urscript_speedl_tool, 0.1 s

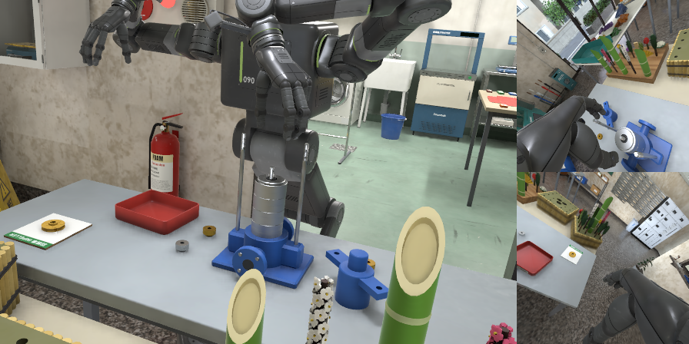R -377 132 1250, 0 100 0, -50 0 -86, 96, tips 15 -12 123, 21 106 124, 4 106 125, -13 107 122, -28 104 102. L 44 179 806, 0 100 0, -59 0 80, 70, tips 15 -4 124, 24 -90 125, 6 -89 125, -10 -40 66, -22 -39 59. Base. Camera 455, 2 31 95, 100 -7 0

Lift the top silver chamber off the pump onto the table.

speedl(in_tool([0.003, -0.004, -0.002, 0.00, 0.00, 0.00]), a=5) # right
rq_move(0) # right
set_thumb([0.000, 0.000, 0.000]) # right
set_index([0.000, 0.000, 0.000]) # right
set_middle([0.000, 0.000, 0.000]) # right
set_ring([0.000, 0.000, 0.000]) # right
set_little([0.000, 0.000, 0.000]) # right
speedl(in_tool([-0.001, -0.005, 0.020, 0.00, 0.00, 0.00]), a=5) # left
rq_move(68) # left
set_thumb([0.000, 0.000, 0.000]) # left
set_index([0.000, 0.000, 0.000]) # left
set_middle([0.000, 0.000, 0.000]) # left
set_ring([0.000, 0.000, 0.000]) # left
set_little([0.000, 0.000, 0.000]) # left
set_base([0.000, 0.000, 0.00])
